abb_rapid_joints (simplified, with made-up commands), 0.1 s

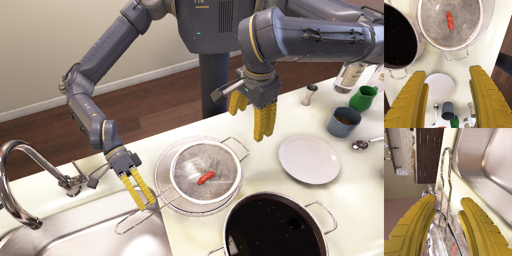R joints 52 47 -54 97 -130 42 -95, 755 -214 1028, 71 54 -45, -36 -27 -89, 46. L joints 95 21 -75 91 -135 136 -39, 600 69 1187, 0 0 -100, -86 -51 0, 81. Camera 997 -37 1665, -63 -7 -78, -2 100 -8
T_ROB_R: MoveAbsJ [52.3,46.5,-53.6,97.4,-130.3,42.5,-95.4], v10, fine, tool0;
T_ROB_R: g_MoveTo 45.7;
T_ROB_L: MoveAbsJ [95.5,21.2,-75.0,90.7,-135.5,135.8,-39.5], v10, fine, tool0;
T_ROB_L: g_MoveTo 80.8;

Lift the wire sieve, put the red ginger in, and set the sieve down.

T_ROB_R: MoveAbsJ [52.9,50.4,-52.6,102.1,-129.2,44.5,-94.3], v300, fine, tool0;
T_ROB_R: g_MoveTo 45.0;
T_ROB_L: MoveAbsJ [95.5,21.3,-75.0,90.9,-135.4,135.8,-39.4], v10, fine, tool0;
T_ROB_L: g_MoveTo 80.3;
